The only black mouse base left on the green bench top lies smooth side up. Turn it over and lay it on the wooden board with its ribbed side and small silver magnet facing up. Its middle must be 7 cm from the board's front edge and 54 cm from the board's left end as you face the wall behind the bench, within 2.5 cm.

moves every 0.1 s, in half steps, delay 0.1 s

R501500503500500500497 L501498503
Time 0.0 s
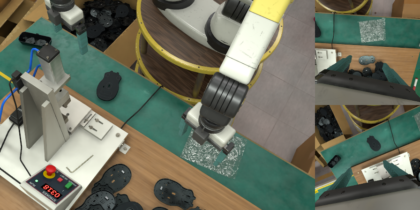C560 R449711424500600500573500432110e495602489 L544711339500600500573500432110e580605410

R508514502500496500500
R520536501500488500500
R533558501500482500500
R544576502500480500500
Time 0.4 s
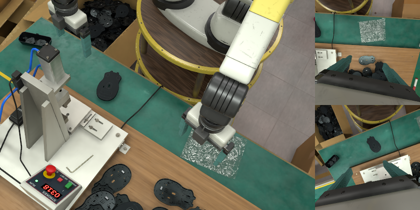C560 R452716424500600500577500437107e494603488 L544711339500600500573500432110e580605410

R551586501500478500500
R555590501500476500500
R555594501498476499500
R551596501497476501500
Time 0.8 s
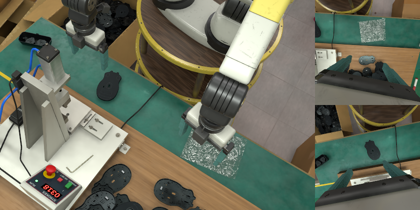C560 R463736424500600501587500451107e492606481 L544711339500600500573500432110e580605410

R544598502499478502500
R538600501500478500500
R529598501498480499500
R519592503498482499500
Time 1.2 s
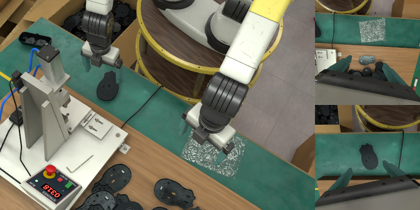C560 R472761424500600500595500468107e487616464 L544711339500600500573500432110e580605410

R510576503500488500500
R504556502
R502532501
hold
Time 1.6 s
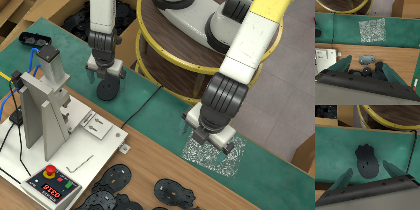C560 R474773424500600501596500473107e484623456 L544711339500600500573500432110e580605410

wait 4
R501498503
hold
hold
hold
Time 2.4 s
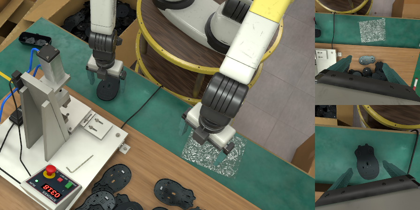C560 R474774424500600500596500473107e484624455 L544711339500600500573500432110e580605410

R501502503
R499506502
R499508502
R500510500
R500510500
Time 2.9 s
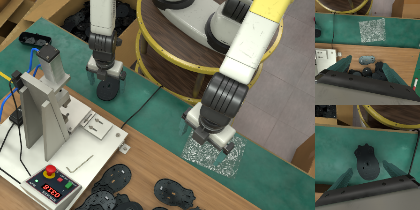C560 R474775424500600500596500473107e484625454 L544711339500600500573500432110e580605410

R501510503
R501510503
R501510503
R499510502
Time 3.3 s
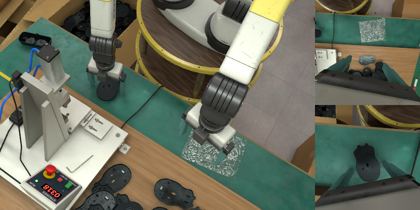C560 R474778424500600500596500473107e483627452 L544711339500600500573500432110e580605410

R499510502
R500510500
R501500503
hold
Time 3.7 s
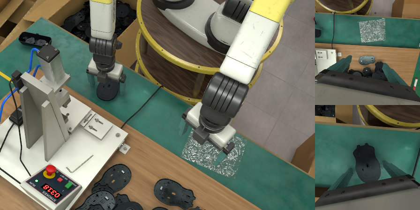C560 R474779424500600500596500473107e483628451 L544711339500600500573500432110e580605410

hold
hold
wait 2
R500498500
R500496500500500500467
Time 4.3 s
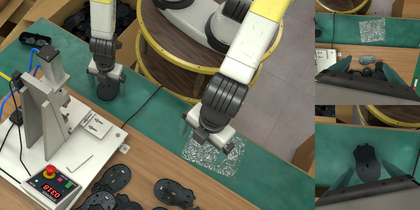C560 R474779424500600500596500473107e483627451 L544711339500600500573500432110e580605410

hold
R501498503
hold
hold
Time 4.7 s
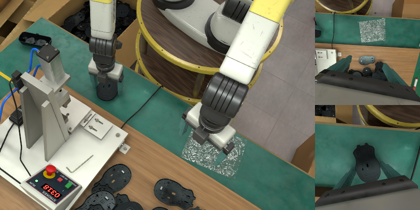C560 R474778424500600500596500473079e483627451 L544711339500600500573500432110e581605410

hold
R499498502499500502493
R499498502499500502504
hold
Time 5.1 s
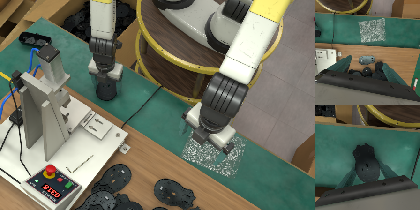C560 R474778424499600500596501473078e484627451 L544711339500600500573500432110e581605410

hold
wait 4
R504480502 L501506512505498507485
R507460499499500497500 L504516522512498517500
R512446495495502488500 L506522532515496523500
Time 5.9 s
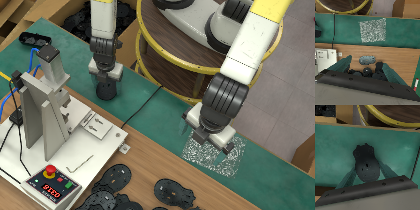C560 R474776423500600500596500473079e484624454 L544712340496600503574505433110e582606410

R517444493490504479500 L505526538518496527500
R524446487487506473500 L504528542520496528500
R529448483485508468500 L506530541520496528500
R535452479481508466500 L507530544520496528500
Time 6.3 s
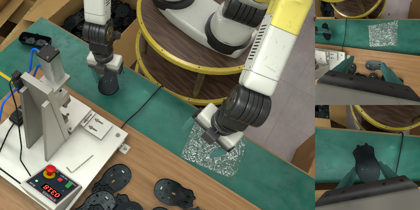C560 R478765421512599494595487471079e477620467 L545717347479597515573525436095e586606408

R538456477481506466500 L505528543520496528500
R541462476482506464500 L504528542520496528500
R543466472482508464500 L504528542520494528500
R546468471481508466500 L503526544520494528500
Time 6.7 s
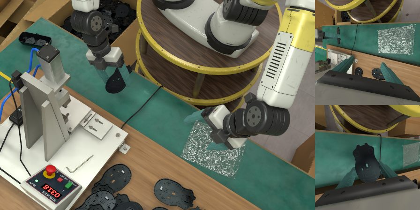C560 R486756417535592481587461470079e464623483 L546724356459587528567549444095e592609404

R547470472481508466500 L503526544520496528500
R548474470482508464500 L503526544518496527500
R546478470482508464500 L503526544518496527500
R548478470483508467500 L500524545520496528500
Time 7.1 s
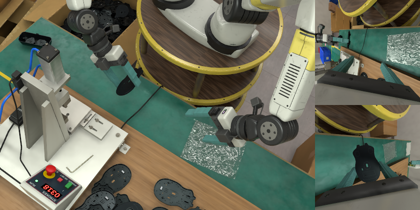C560 R497749409557574465569434472079e449638495 L546731366439570538555571457095e600617395

R548480470483508467500 L497522546520496528500
R549482469481506466500 L498522544520496528500
R548484470481506466500 L497522546520496528500
R548486470483508467500 L494520544520496528500
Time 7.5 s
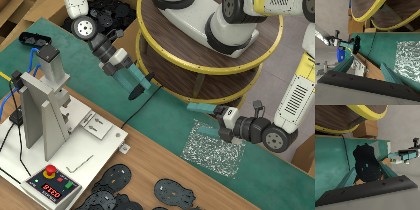C560 R507745402571553454549415479079e437658500 L546736376425549545539587470095e608627385

R548486470483508467500 L491518545518496527500
R549488469483508467500 L488518546519496525500
R548490470483508467500 L487514545521494526500
R546492471484508470500 L482510540518496527500
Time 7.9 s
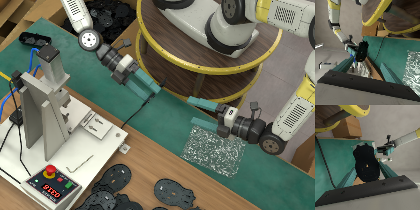C560 R517743396578531446528405487079e432679503 L544740384417529548523596483095e613638379

R540494473484508470500 L480504535516496526500
R533496479487506473500 L482500527516496521500
R526496484488504479500 L487496518513498518500
R513498491493504487500 L491496509508498511500
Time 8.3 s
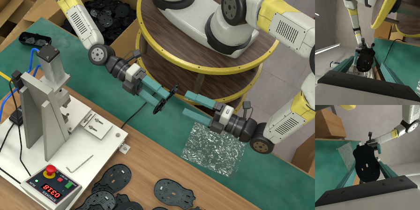C560 R525741389579506439506400497079e432709504 L540741391412506547505600497095e619653372

hold
hold
hold
R501498503 L501500503
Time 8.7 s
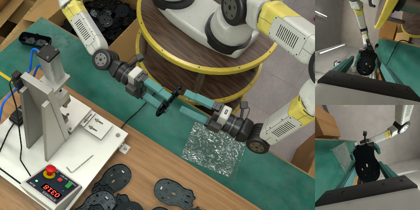C560 R527741388578500438500400500079e433716505 L539741392411500546500600500095e620656371

hold
hold
L502498505
hold
hold
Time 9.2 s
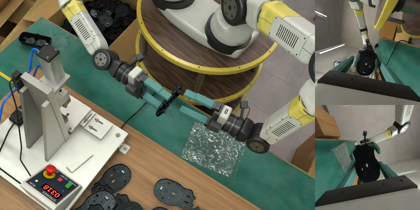C560 R527741388578500438500400500079e433716504 L539741393411500546500600500095e620656371

hold
L489500508498502499500
L479500516
L471500521
L473498522500502500500
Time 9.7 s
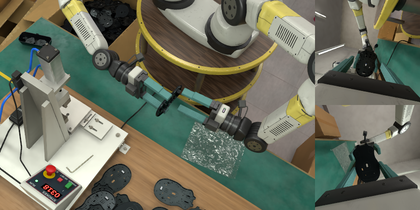C560 R527741388578500438500400500079e433716504 L537741394412501547500600499095e619656371

L480498517
L487500512
L494500508
hold
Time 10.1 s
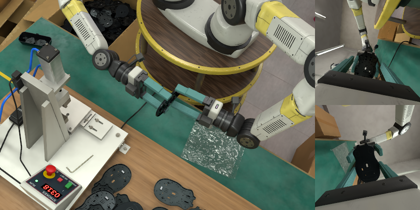C560 R527741388578500438500400500079e433716504 L532741397412501548500600500095e617657370

hold
L502498501500500500466
hold
hold
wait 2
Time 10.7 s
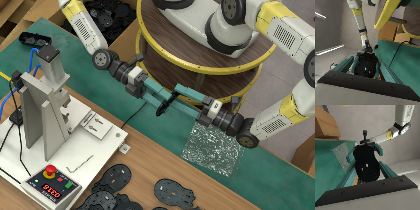C560 R527741388578500438500400500079e433716504 L532741397412501548501600500095e617657370

hold
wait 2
L501500503498500499494
hold
hold
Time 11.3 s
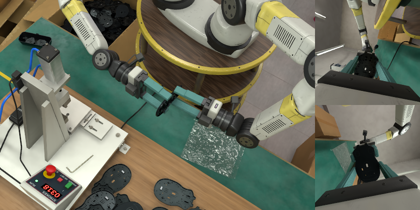C560 R527741388578500438500400500079e433716504 L532741398412501548501600499066e617657370

R501498503500500500526
hold
hold
hold
L499498502
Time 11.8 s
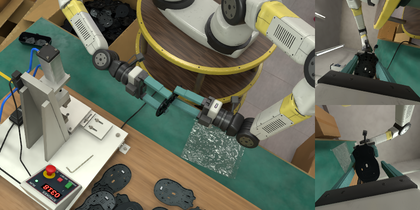C560 R527741388578500438500400500104e433716505 L532741398412501548501600499066e617656370

hold
R497500505 L504496496
R490500511 L514496485
R481500515 L515496474497498496500
R474498521 L510496467494494486500
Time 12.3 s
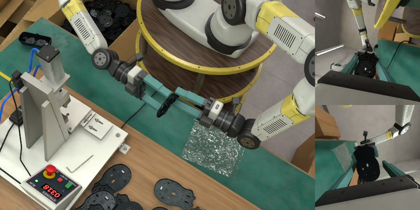C560 R526741389578500438500400500105e433715507 L533741395412502548501600499066e617655371

R471498526 L501496462489492477500
R470498528 L495500462487492471500
R473500522 L489502463486490466500
R481500515 L487504464486490466500
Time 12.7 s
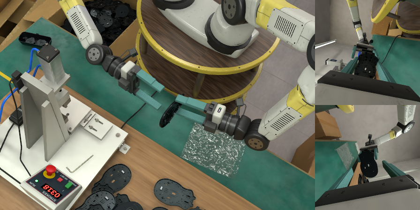C560 R520741394578500438500400500105e433712512 L534741387412518543517598493066e614644375

R490498511 L486504466486490466500
L483506467486490466500
L480508468486490466500
L479510467485490468500
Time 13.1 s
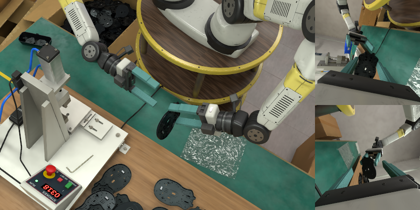C560 R517741396578500438500400500105e432711514 L530742378418548532545588484066e603627385

L480512468483490467500
L479512470484490465500
L479514471486490466500
L479516471486490466500
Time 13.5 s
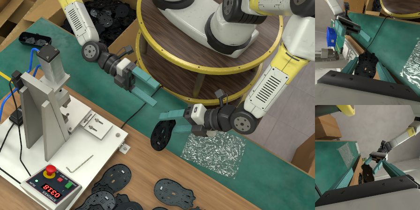C560 R517741396578500438500400500105e432711514 L525745371432570520567571479066e593618392

L478518473486490466500
L477520475486490466500
L479522474486490466500
L479524474484492465500
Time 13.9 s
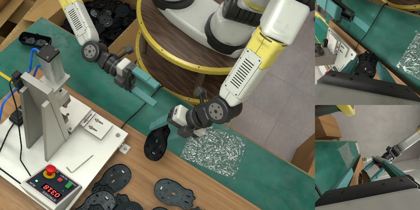C560 R517741396578500438500400500105e432711514 L520750365451587507584549479066e578615396

L479528479484492465500
L481530479485490468500
L484534483485490468500
L487536487486490466500
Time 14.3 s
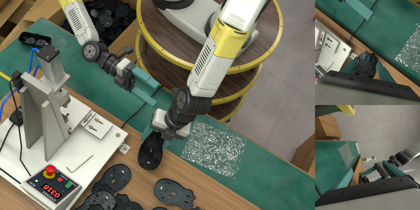C560 R517741396578500438500400500105e432711514 L515756360471596496594528480066e561615401

L489534490487490469500
L495530493487492473500
R502500501 L500526496491496482500
L503522499496498491500
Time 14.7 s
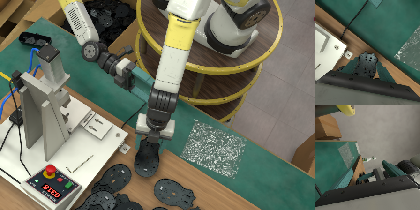C560 R517741396578500438500400500105e432711514 L512764357496599484599502485066e531623414

L503520499
L502516501
L503512504
L503510504
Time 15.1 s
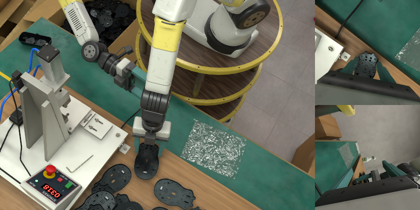C560 R517741396578500438500400500105e432711515 L512767357498598483599499486066e528625413

hold
L503502499
hold
hold
hold
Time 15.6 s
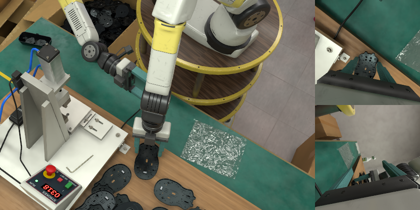C560 R517741396578500438500400500105e432711514 L513768357498599483599500486066e528626412

hold
R503500499
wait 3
L502498501
hold
R504498502
hold
L502500501500500500516
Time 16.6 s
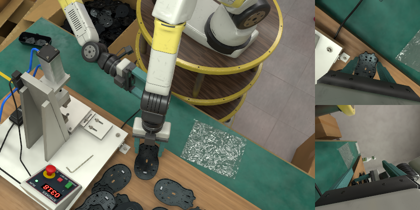C560 R517741396578500438500400500105e432711514 L512768357498599483599500486066e528626412

hold
hold
hold
hold
hold
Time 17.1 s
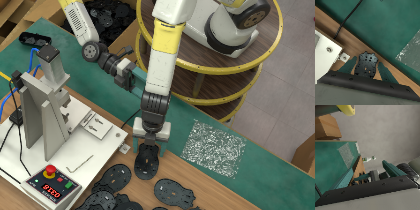C560 R517741396578500438500400500105e432711514 L513768357498599483599500486083e528626412

L502494501
L502480501
L503464504
L502448505
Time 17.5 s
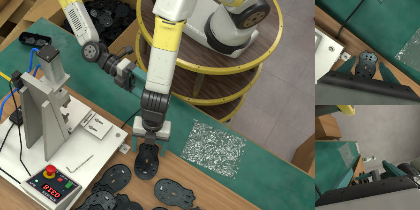C560 R517741396578500438500400500105e432711514 L513764358498599483599500486082e529623415

L502438505
L502436505
L504440506
L504450506
